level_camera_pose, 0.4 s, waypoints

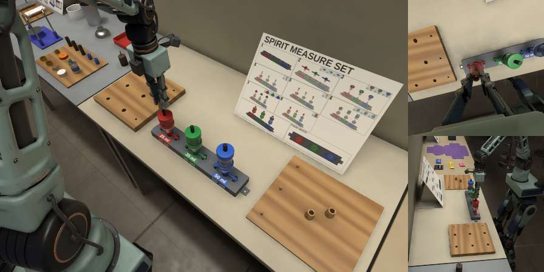R -167 546 575, 1 100 0, 75 -1 -66, 21. Base. Camera 1587, -5 78 62, 100 6 0
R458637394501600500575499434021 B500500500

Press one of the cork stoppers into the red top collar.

R458638393500600500575500434000
